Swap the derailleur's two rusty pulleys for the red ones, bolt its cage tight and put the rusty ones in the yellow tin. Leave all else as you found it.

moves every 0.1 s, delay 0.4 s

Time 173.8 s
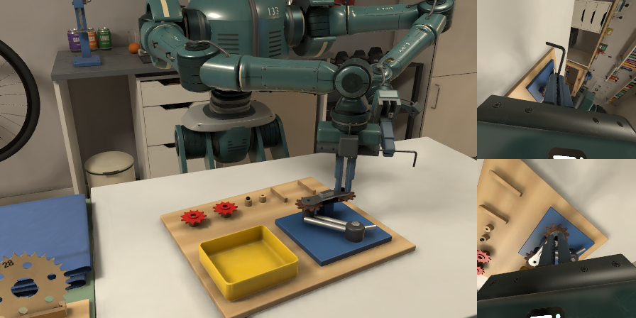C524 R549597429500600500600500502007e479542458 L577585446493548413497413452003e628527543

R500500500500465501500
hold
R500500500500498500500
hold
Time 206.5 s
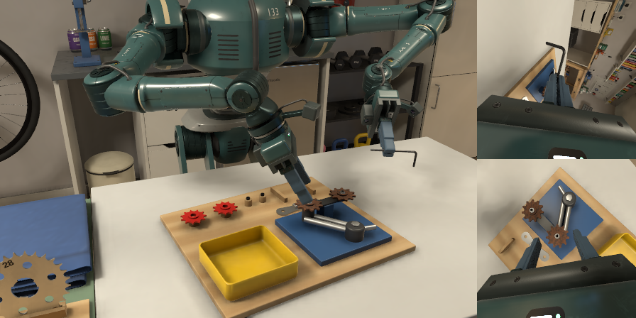C524 R530593419550586495490500401062e434553453 L577585446493548413497413452003e628527543

R501505500
R500502500
hold
R500500500500500500479
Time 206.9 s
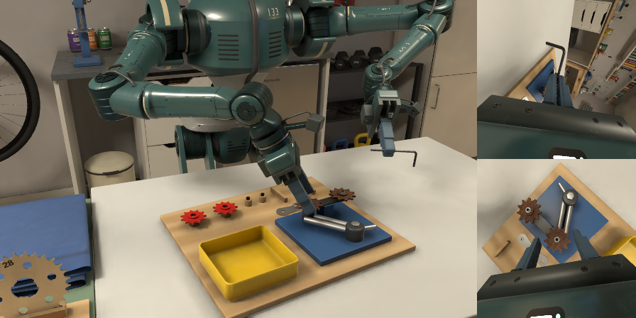C524 R532599419550586495490500401062e436556453 L577585446493548413497413452003e628527543

R500500500
hold
hold
hold
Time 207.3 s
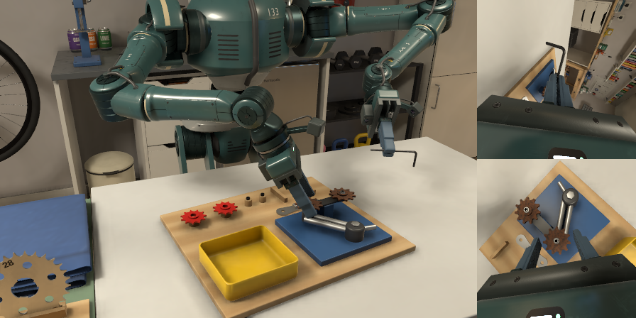C524 R532600419550586495490500401061e436556453 L577585446493548413497413452003e628527543

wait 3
R500491500
R499483498500501500500
R491484488500506500500
R482490476500512500500
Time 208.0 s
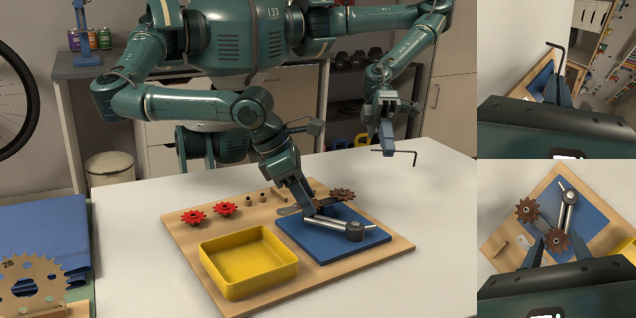C524 R532600419550586495490500401050e436556453 L577585446493548413497413452003e628527543

R474496465500520500500
R469499458500527500500
R467500456500530501500
R468500457500530501500
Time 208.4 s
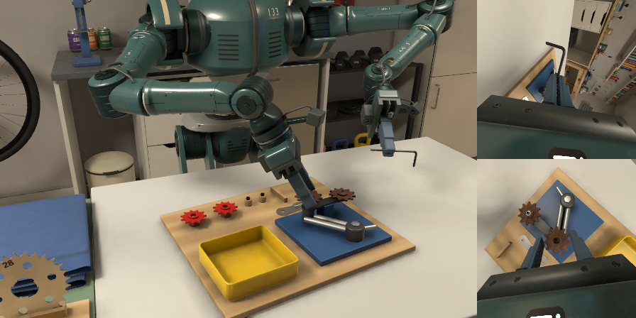C524 R530595416550586492484500401050e434553453 L577585446493548413497413452003e628527543

R468501456499530500500
R470504459499527500500
R478511471500520500500
R487516483500513500500
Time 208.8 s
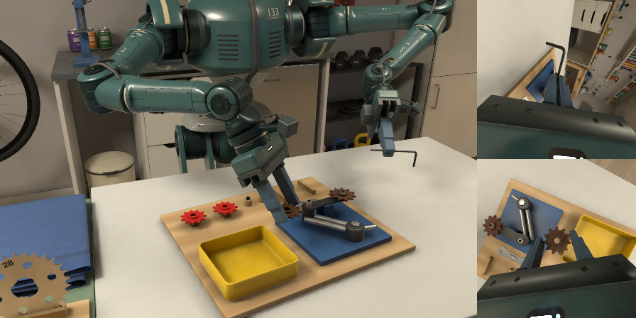C524 R517594398542587474446500416050e430551453 L577585446493548413497413452003e628527543

R494512493
R499503498499502500500
hold
hold
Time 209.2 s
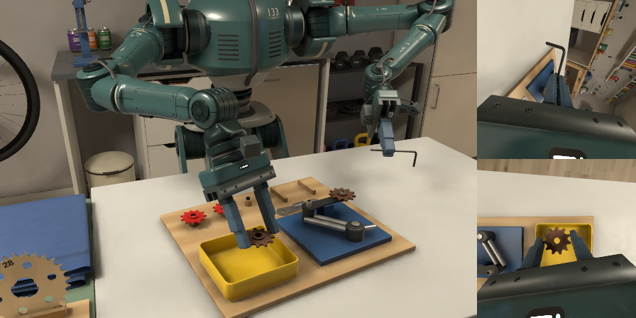C524 R505597383530587461420501440050e431552453 L577585446493549413497413452003e628527543

R502508501
R504515502500499501500
R503519502
R501519501
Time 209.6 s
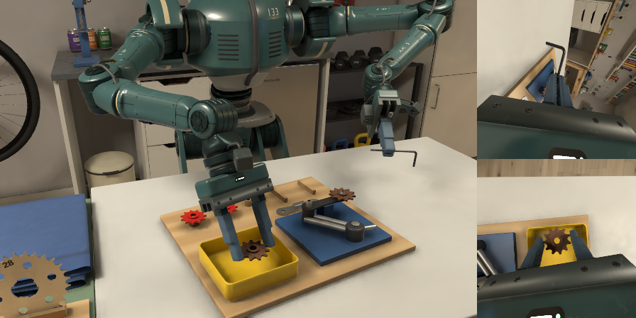C524 R505599381529586459418500443050e431552453 L577585446493548413497413452003e628527543

R500516500
R500511500
R500507500
R500504500
